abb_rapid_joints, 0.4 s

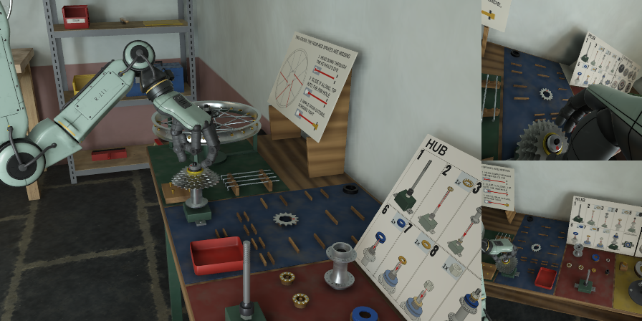R joints -28 -4 130 -33 -105 48, 465 90 155, 1 1 -100, 81 -58 0, 48, tips 20 23 148, 31 90 150, 8 90 150, -13 49 80. Torso joints 729. Base. Camera 402 -979 586, 15 91 -38, 99 -16 -1
MoveAbsJ [-27.8,-3.9,130.3,-33.5,-104.6,48.5], vmax, fine, tool0;
g_MoveTo 47.5;
Set_thumb [19.5,23.0,148.4];
Set_index [30.9,89.7,149.8];
Set_middle [8.3,89.6,149.6];
Set_ring [-13.3,48.5,79.9];
Set_torso [728.8];
Set_base [0.0,0.0,0.0];

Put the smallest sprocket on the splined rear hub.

MoveAbsJ [-19.0,-1.9,133.5,-21.8,-99.7,27.5], vmax, fine, tool0;
g_MoveTo 47.3;
Set_thumb [19.6,22.7,148.4];
Set_index [30.9,89.8,149.8];
Set_middle [8.3,89.7,149.6];
Set_ring [-13.4,48.7,79.4];
Set_base [-0.1,0.0,0.0];
